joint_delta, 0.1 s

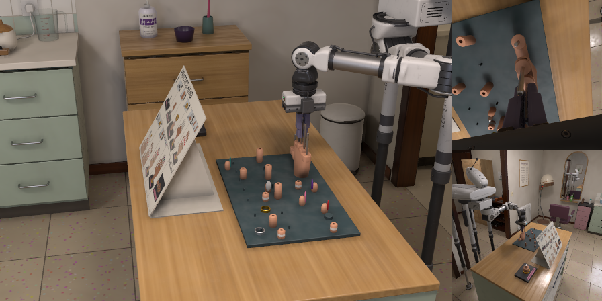R joints -84 96 83 129 -99 -92 55, 590 125 133, 0 0 -100, -99 17 0, 6. Torso joints 668. Base. Camera 1308 1527 825, -30 -85 -43, -94 33 0

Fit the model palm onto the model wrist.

R500504492498492495500494
